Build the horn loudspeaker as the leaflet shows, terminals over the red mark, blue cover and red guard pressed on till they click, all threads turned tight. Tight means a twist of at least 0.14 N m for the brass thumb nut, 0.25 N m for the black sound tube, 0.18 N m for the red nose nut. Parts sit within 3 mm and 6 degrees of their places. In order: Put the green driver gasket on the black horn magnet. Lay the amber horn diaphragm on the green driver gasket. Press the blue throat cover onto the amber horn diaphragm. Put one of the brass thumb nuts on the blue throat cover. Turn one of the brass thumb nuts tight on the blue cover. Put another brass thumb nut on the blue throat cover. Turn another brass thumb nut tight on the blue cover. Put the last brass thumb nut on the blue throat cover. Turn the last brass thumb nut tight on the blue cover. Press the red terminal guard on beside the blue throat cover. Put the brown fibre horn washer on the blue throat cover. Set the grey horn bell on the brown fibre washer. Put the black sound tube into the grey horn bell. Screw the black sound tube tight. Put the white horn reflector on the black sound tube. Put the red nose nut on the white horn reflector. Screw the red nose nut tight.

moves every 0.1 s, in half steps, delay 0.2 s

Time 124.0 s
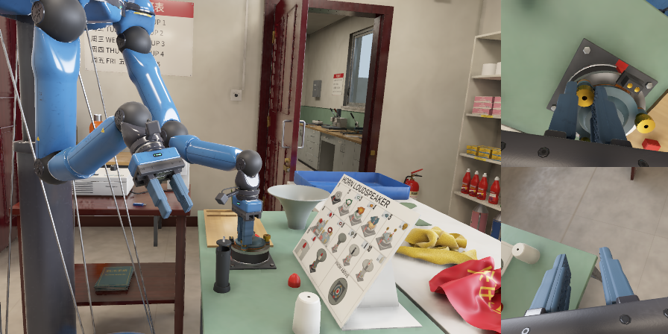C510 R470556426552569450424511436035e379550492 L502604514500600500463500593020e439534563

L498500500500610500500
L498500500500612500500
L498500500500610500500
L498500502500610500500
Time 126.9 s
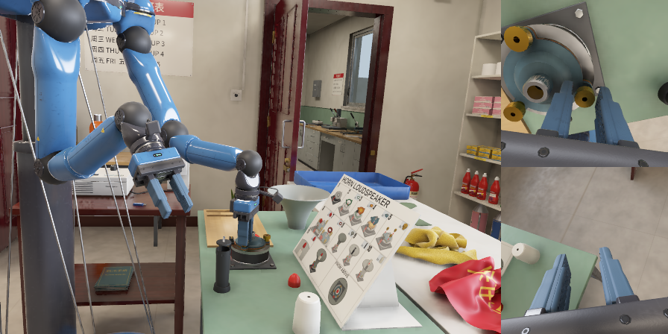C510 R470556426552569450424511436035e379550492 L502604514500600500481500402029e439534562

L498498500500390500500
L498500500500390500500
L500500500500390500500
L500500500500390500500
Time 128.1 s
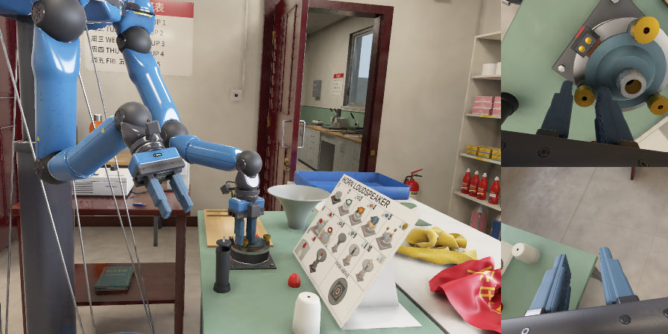C510 R470556426552569450424511436035e379550492 L502604514500600500573500568029e439534563

L500498500500390500500
L500500500500390500500
L500500502500390500500
L500500500500390500500
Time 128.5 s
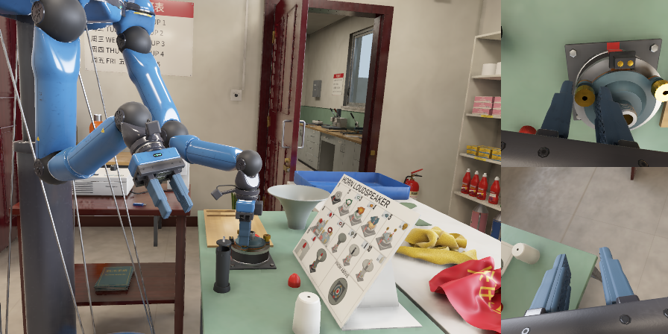C510 R470556426552569450424511436035e379550492 L502604514500600500499500600029e439534562

L498500500500390500500
L498498500500390500500
L500500500500390500500
L500500500500390498500
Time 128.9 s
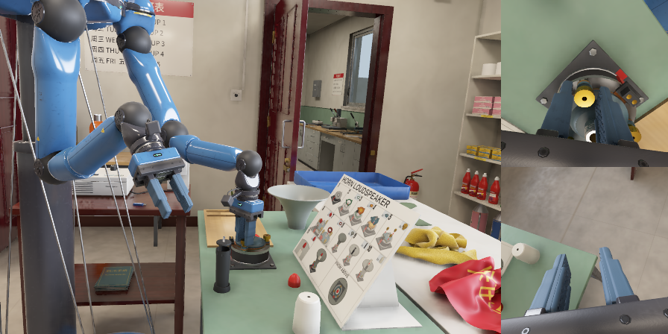C510 R470556426552569450424511436035e379550492 L502604514500600500425500566029e439534562

L500498500500390498500
L498500500500398500500
L500500500500436500500
L500500500500478500500
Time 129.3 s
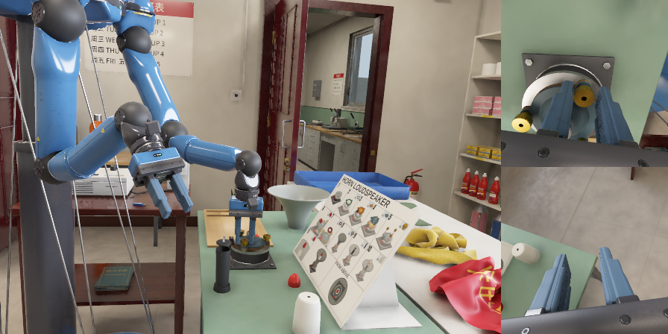C510 R470556426552569450424511436035e379550492 L502604514500600500401500489029e439534563

hold
L500498502500500500481
hold
L500500500
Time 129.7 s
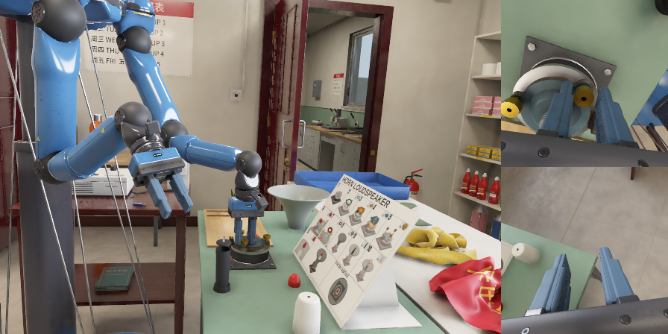C510 R470556426552569450424511436035e379550492 L502604514500600500405500470029e439534562

hold
hold
hold
L498500500500508500500
L498500500500544500500
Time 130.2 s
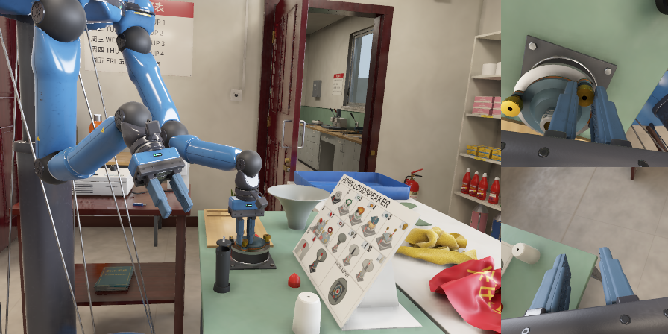C510 R470556426552569450424511436035e379550492 L502604515500600500405500470020e439534562

L498500500500582500500
L498500500500600500500
L498500500500604500500
L498500500500604500500
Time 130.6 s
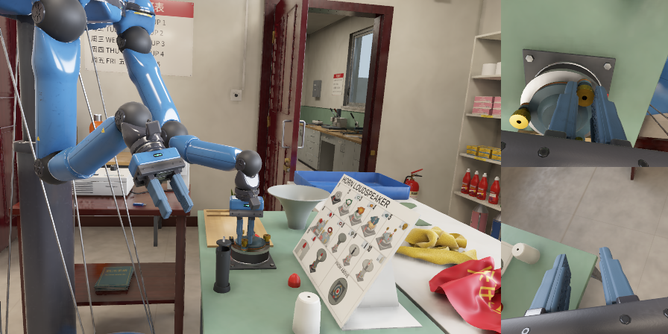C510 R470556426552569450424511436035e379550492 L502604515500600500400500502020e439534563

L498500500500602500500
L498500500500602500500
L498500500500604500500
L498500500500604500500
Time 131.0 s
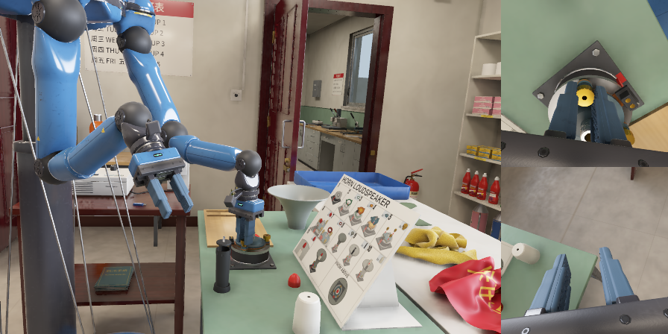C510 R470556426552569450424511436035e379550492 L502604514501600500431500572020e439535563

L498500500500604500500
L498500500500602500500
L498500500500602500500
L498500500502604500500
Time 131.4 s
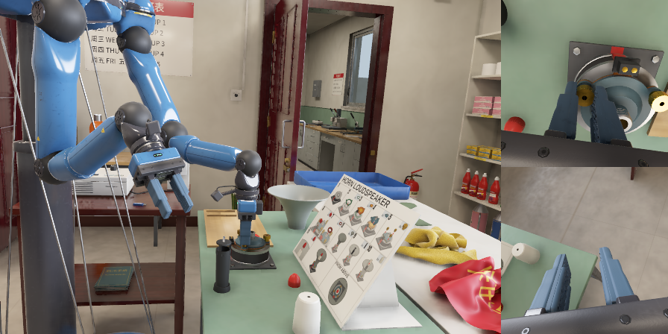C510 R470556426552569450424511436035e379550492 L502604514501600500502500600020e439535563

L498500500502604500500
L498500502500602500500
L498500502500602500500
L498500502500604500500
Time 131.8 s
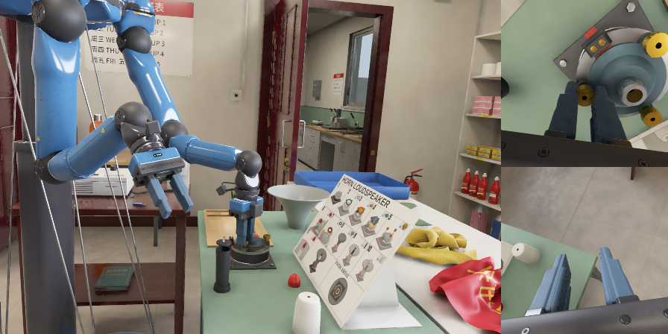C510 R470556426552569450424511436035e379550492 L502604514500600500572500569020e439534563

L498500502500604500500
L498500502500604500500
L498500502500604500500
L498500502500602500500
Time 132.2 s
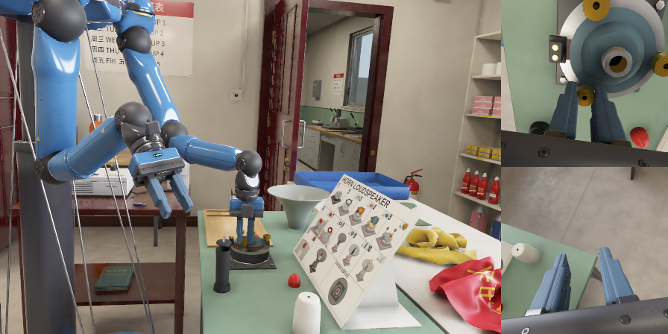C510 R470556425552569450424511436035e379550492 L502604514500600499600500498020e439534563

L498500502500602500500
L500500502500604500500
L500500500500604500500
L500500500500602500500
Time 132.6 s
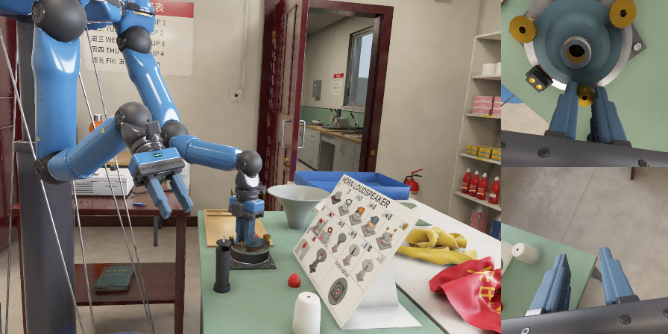C510 R470556426552569450424511436035e379550492 L502604514500600500562500422020e439534563

L500500500500602500500
L500500500500604500500
L500500500500596500510
L500500500500560500509
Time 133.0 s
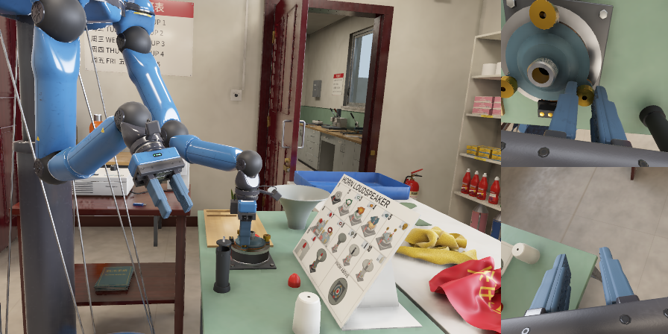C510 R470556426552569450424511436035e379550492 L502604514499600500498500400020e439534562

hold
hold
hold
hold
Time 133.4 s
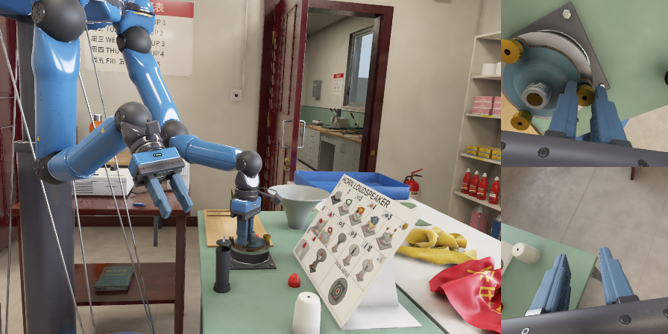C510 R470556426552569450424511436035e379550492 L502604514500600501454500411020e439534562

hold
hold
L500500500500454500500
L500500500500408500500
L500500500500392498500
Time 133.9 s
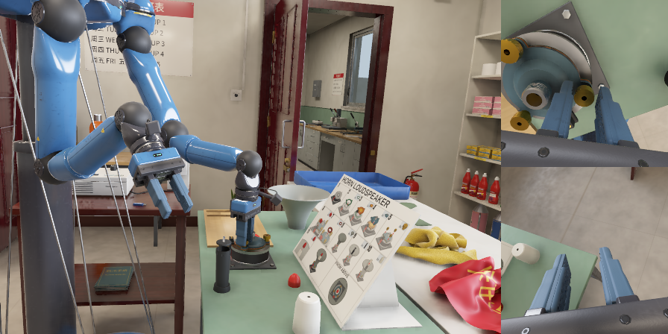C510 R470556426552569450424511436035e379550492 L502604514500600500454500411029e439534562

L500498500500390498500
L498498500500390500500
L498500502500390500500
L500500502500390500500
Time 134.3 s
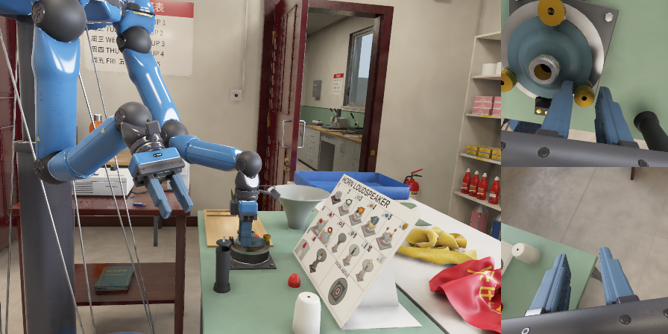C510 R470556426552569450424511436035e379550492 L502604514500600500538500407029e439534562

L500500500500390500500
L500500500500390500500
L500500500500390500500
L500500500500390500500
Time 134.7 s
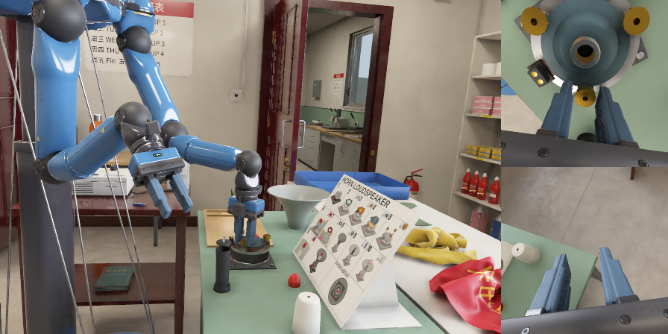C510 R470556426552569450424511436035e379550492 L502604514500600500590500456029e439534563

L500498500500390500500
L500498500500390500500
L500500500500390500500
L500500500500390500500
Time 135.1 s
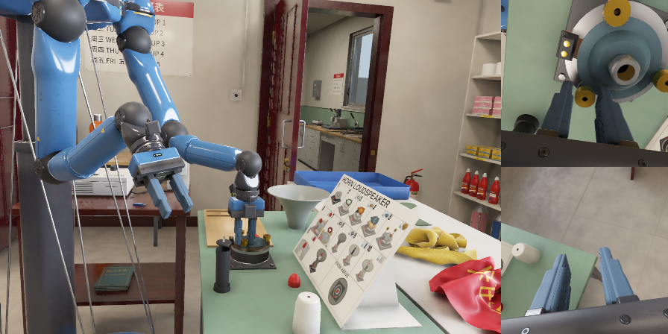C510 R470556426552569450424511436035e379550492 L502604514500600500593500538029e439534563

L500500500500390500500
L500500500500390500500
L500498500500390500500
L498498500500390500500
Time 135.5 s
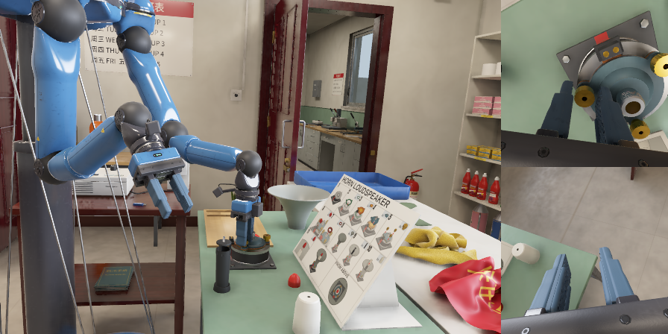C510 R470556426552569450424511436035e379550492 L502605514500600500534500594029e439534563

L498500500500390500500
L500500500500390500500
L500500500500390500500
L500500500500390500500
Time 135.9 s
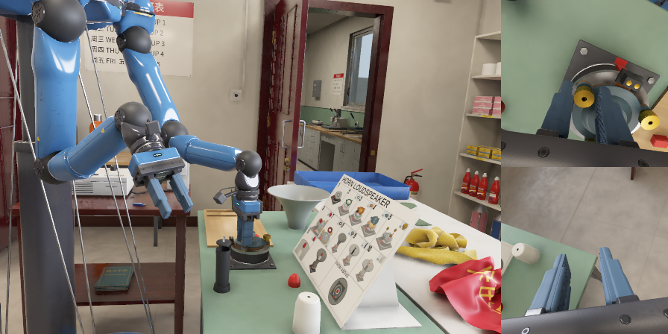C510 R470556426552569450424511436035e379550492 L502604514500600500453500588029e439534562

L500500500500390498500
L500498500500390498500
L498500502500398500500
L500500502500436500500
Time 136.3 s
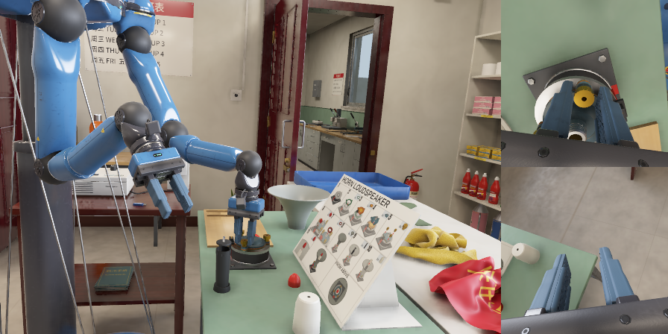C510 R470556426552569450424511436035e379550492 L502605514500600500403500524029e439534562

L500500500500478500500
hold
L500498500500500500481
hold
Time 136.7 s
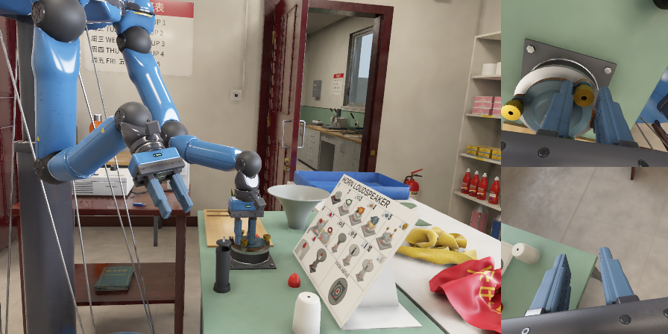C510 R470556426552569450424511436035e379550492 L502605514500600500403500475029e439534562

hold
hold
hold
hold
L498500500500508500500
